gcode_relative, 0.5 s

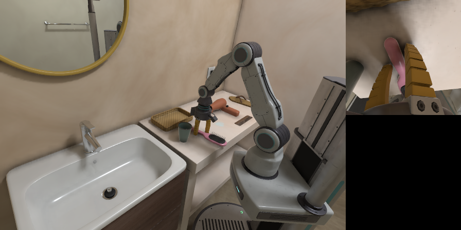R 295 -261 867, 0 0 -100, -62 -78 0, 57. Camera 465 612 1446, -1 -87 -49, -100 -3 7

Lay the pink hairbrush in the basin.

G91 G1 X0.1 Y-0.6 Z0.3 A0.2 B0.1 C0.1 S13.9
